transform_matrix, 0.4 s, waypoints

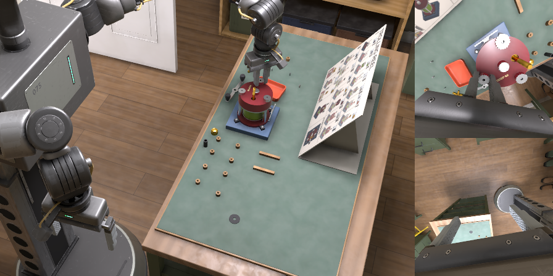R 442 -371 458, 0 0 -100, -99 -10 0, 110. L 551 505 161, 0 0 -100, -71 -70 0, 22. Base. Camera 868 -813 1418, -23 61 -76, 93 37 2
right matrix: 0.104 -0.995 -0.001 0.442 -0.995 -0.104 -0.003 -0.371 0.002 0.001 -1.000 0.458; gripper: 0.110
left matrix: 0.705 -0.710 0.003 0.551 -0.710 -0.705 -0.003 0.505 0.004 0.000 -1.000 0.161; gripper: 0.022
base: 0.000 0.000 0.000

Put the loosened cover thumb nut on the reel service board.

right matrix: 0.104 -0.995 0.001 0.440 -0.995 -0.104 -0.002 -0.371 0.002 -0.001 -1.000 0.458
left matrix: 0.987 0.163 0.005 0.550 0.163 -0.987 0.001 0.505 0.005 0.000 -1.000 0.164; gripper: 0.013
